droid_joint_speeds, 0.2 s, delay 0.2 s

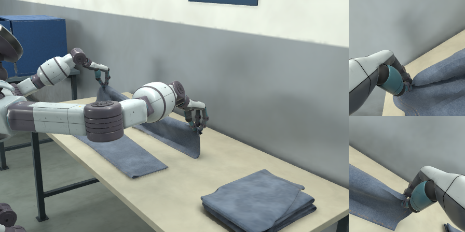R joints 140 64 -104 94 64 -47 43, 900 -426 139, 23 -1 -97, 97 -1 23, 0, tips 22 44 154, 30 65 156, 6 64 154. L joints 87 52 -24 91 49 -73 17, 898 473 144, 22 0 -98, -98 -2 -22, 0, tips 21 -46 154, 31 -62 155, 6 -62 154. Torso joints 281. Base. Camera -172 -1633 733, 58 75 -32, 80 -60 3

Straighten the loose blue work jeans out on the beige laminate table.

[0.00, 0.04, 0.01, 0.07, -0.08, -0.03, 0.06, 1.00, 0.000, 0.000, 0.000, 0.000, 0.000, 0.000, 0.000, 0.000, 0.000, -0.02, 0.02, 0.02, 0.03, 0.03, 0.01, -0.01, 1.00, 0.000, 0.000, 0.000, 0.000, 0.000, 0.000, 0.000, 0.000, 0.000, 0.000, 0.000, 0.000, 0.00]
